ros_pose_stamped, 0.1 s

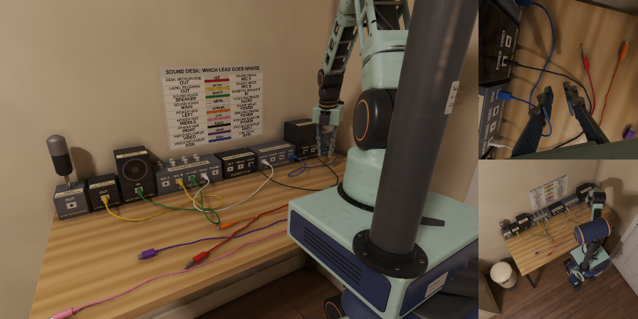R 448 -297 93, 9 -15 -98, -87 -50 0, 25. Base. Camera -237 444 437, 82 -43 -36, -47 -88 -2
pose: {position: {x: 0.4478, y: -0.2970, z: 0.0929}, orientation: {x: 0.862, y: -0.500, z: 0.076, w: 0.042}}
gripper: {position: 0.0248}
base: {forward: 0.0000, left: 0.0000, turn_left: 0.000}

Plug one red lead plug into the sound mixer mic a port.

pose: {position: {x: 0.4300, y: -0.3263, z: 0.0915}, orientation: {x: 0.817, y: -0.570, z: 0.072, w: 0.047}}
base: {forward: 0.0002, left: 0.0000, turn_left: 0.000}
